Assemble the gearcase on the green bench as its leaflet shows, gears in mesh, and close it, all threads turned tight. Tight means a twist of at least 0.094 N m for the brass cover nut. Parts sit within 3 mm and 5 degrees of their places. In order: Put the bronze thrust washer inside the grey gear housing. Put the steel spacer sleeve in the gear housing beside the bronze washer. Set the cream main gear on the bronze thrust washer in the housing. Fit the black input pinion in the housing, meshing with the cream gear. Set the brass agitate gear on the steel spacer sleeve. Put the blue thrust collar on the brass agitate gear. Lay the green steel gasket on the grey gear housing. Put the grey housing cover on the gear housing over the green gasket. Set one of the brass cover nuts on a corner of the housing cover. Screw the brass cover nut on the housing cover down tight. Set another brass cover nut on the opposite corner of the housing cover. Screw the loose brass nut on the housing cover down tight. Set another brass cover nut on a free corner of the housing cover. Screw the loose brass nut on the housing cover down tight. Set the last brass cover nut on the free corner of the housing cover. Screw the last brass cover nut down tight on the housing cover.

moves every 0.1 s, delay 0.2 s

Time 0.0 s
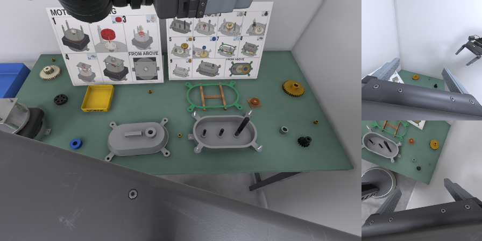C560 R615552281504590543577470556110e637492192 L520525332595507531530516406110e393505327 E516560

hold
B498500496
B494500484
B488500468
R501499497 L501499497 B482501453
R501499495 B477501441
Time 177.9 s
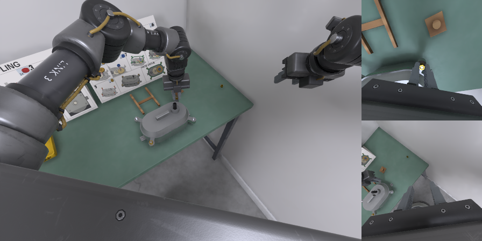C557 R577586343504586550600500492041e625503286 L494652381500600500600500505012e455551343 E511557

L500500503500560500500e501500499
L501500503500559499500e500501500
L501500502500559499500e498503500
L501500502501560499500e498500501
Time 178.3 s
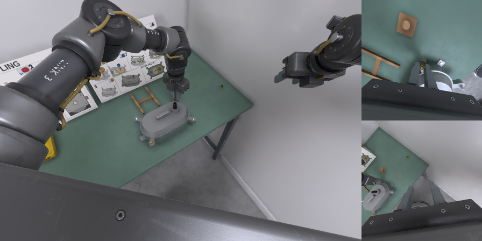C557 R577586343504586550600500492041e625502285 L494651381499600499566500424012e456550343 E511557

L501500502501560499500e498501501
L501500502500559499500e501500501
L502500501500559499500
L502500501500556499500e504493500
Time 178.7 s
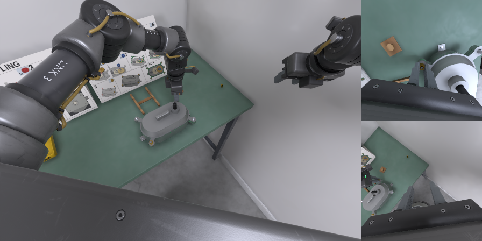C557 R577586343504586550600500492041e625503286 L494652381500600500501500400012e455551343 E511557

L502500501500537499500
L501500500500517500500
hold
hold
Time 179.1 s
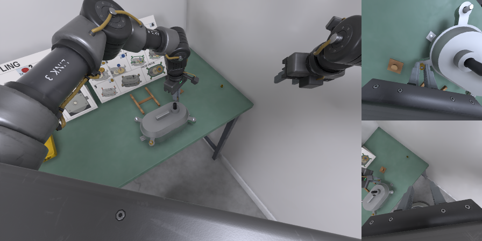C557 R577586343504586550600500492041e625503286 L494652381500600500442500419012e457549343 E511557

L501500500500500499510
L501500500500500499507
hold
hold
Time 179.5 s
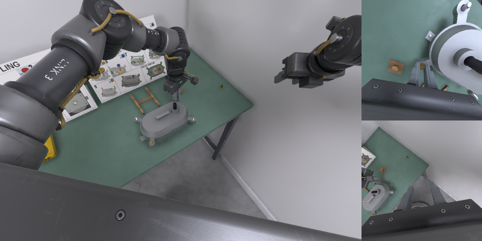C557 R577586343504586550600500492041e625503286 L494652381500600500441500419012e456549343 E511557

L500500500500496500500
L500500500500477500500
L500500500500456500500
L500500500500444500500
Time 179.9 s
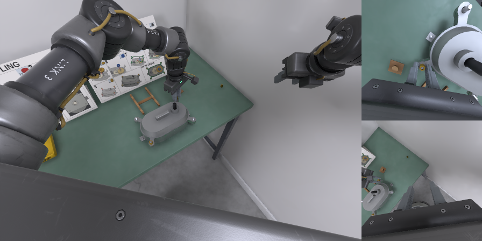C557 R577587343504586550600500492041e625503285 L494652381501600500444500417019e456549343 E511557

L499500500500441501500
L500500500500441501500
L500500500500440500500
L500500500500440500500
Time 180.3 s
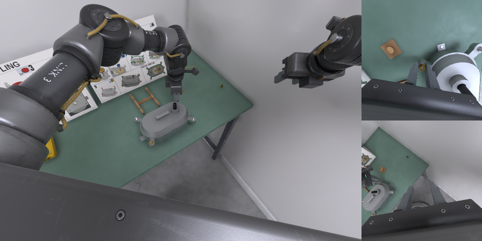C557 R577586343504586550600500492041e625503285 L494652381500600500515500401019e455554343 E511557

L499500500500440500500
L500500499500440500500
L499500499500440500500e498505500
L500500500500441500500e502500501
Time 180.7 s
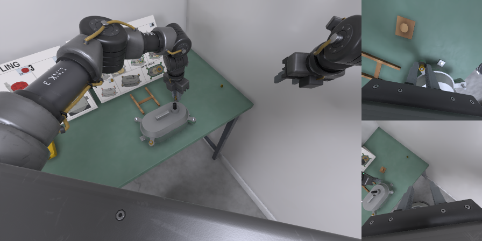C557 R577586343504586550600500492041e625503285 L494652381500600500587500451019e453560343 E511557

L500500500500441501500e503497499
L501500500500441500500e503499501
L500499500500441500500e501499501
L500499500500440500500e501500500
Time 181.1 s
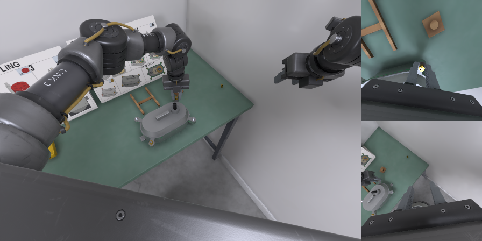C557 R577587343504586550600500492041e625503286 L494652381500600500598500519019e453560343 E511557

L499500499500439500500e500500501
L500500500500440500500
L500500500500441500500e501501500
L500500500500441500500e501499500
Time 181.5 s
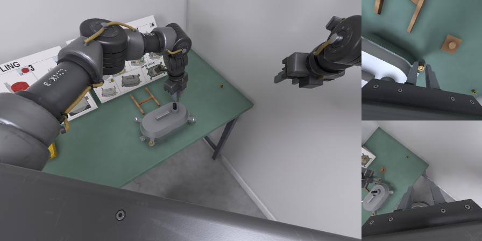C557 R577587343504586550600500492041e625503285 L494652381500600500554500584019e453560343 E511557

L500500499500441500500e501497501
L500500500500441500500e501500500
L500499500500440500500e501500500
L500500500500440500500e501500500
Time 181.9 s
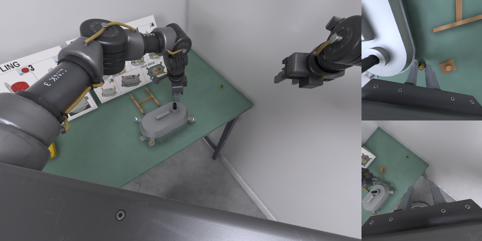C557 R577587343504586550600500492041e625503286 L494652381500600500477500597019e453560343 E511557

L500500500500440500500
L500500500500440500500e499501499
L499500500500444500500
L499500499500462500500
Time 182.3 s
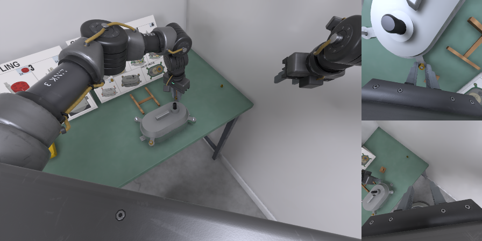C557 R577586343504586550600500492041e625503285 L494652381500600500414500551019e454561342 E511557

hold
hold
hold
L500500500500500500481
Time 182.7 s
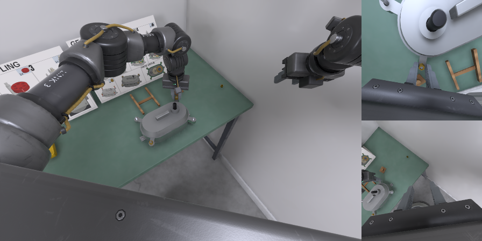C557 R577587343504586550600500492041e625503286 L494652381500600500400500510019e453562342 E511557

hold
hold
hold
L500500500500504500500
L500500500500523500500
